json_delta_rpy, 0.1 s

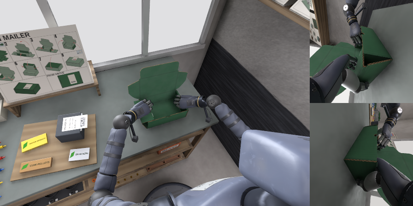R 602 -131 23, 72 8 -69, -4 100 7, 6, tips 15 34 124, 21 54 124, 4 56 124, -12 58 121, -28 58 109. L 583 95 48, 65 -13 -75, -13 95 -27, 51, tips 16 -16 124, 20 -79 125, 4 -84 125, -14 -87 121, -27 -83 109. Base. Camera 93 216 810, 55 -21 -81, -27 -96 7

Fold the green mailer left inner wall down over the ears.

{"right": {"grip": 0.00}, "left": {"position": {"x": 0.0, "y": 1.3, "z": -1.5}, "rotation": {"roll": 2.0, "pitch": -0.9, "yaw": 0.1}, "grip": 0.34}}
